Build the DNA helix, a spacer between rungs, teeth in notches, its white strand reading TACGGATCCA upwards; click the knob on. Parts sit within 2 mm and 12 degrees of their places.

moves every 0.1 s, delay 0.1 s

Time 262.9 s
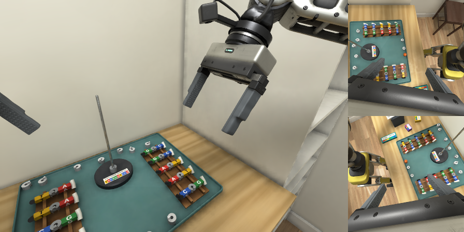C527 R516535318454586477455500589110e603509298 L451535292549586515528500404110e384508228 E478526

B512500551
B509500538
B505500523
hold
R501500499500501500500 L501500500
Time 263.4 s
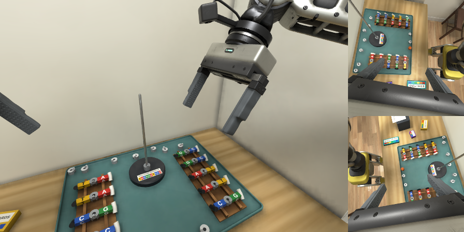C527 R516535318454586477455500589110e603509298 L451535292550586514528500404110e384508228 E478526

hold
hold
hold
hold
hold
E507511
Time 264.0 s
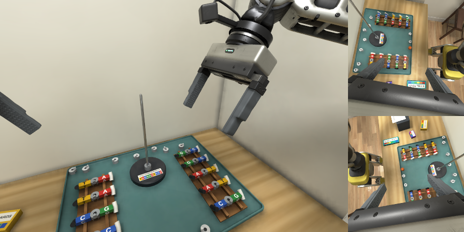C527 R517535318454586477456500590110e603509298 L452535292549586514528500404110e384508228 E478526

E521533
E534554
E538560
E528545
hold
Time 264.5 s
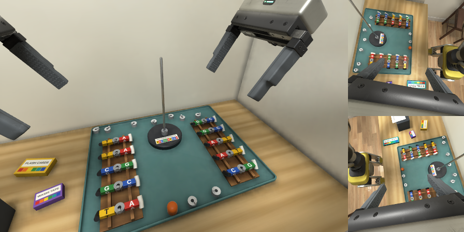C539 R528531316451586484468500595110e611505285 L460531299551586508515500401110e385504245 E486538

hold
hold
hold
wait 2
R500504505500502500460 L505503502500500500460
R501509511500505501460 L511508504500500500460
